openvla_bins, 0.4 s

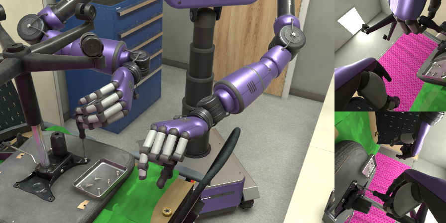R -292 23 1273, -86 43 -27, 46 43 -78, 26, tips 27 56 218, 37 107 219, 7 108 219, -21 102 213, -48 106 191. L -43 200 1134, -34 91 -24, 52 40 76, 45, tips 27 -33 218, 27 -132 220, 11 -76 130, -17 -70 116, -37 -68 104. Camera 1605, 2 -86 -52

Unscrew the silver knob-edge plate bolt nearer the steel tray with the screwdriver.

129 127 129 128 128 128 16 127 129 127 128 128 128 128 128 128 128 128 128 128 128 128 128 128 128 128 128 128 68 128 128 128 128 128 128 128 128 128 128 128 128 128 128 128
